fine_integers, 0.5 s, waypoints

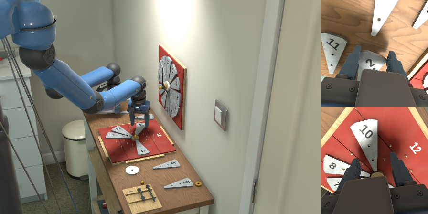R 526 140 68, 6 8 -100, 85 -53 1, 60. L 459 366 45, 0 0 -100, 15 -99 0, 53. Base. Camera 23 -1550 1106, 30 83 -47, 94 -33 1
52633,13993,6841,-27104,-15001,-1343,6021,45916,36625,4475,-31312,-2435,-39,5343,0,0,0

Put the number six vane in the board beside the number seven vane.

54417,1968,8445,-29284,-10109,-1773,6036,48860,24385,9143,-31337,2417,90,4439,-8,-2,-2
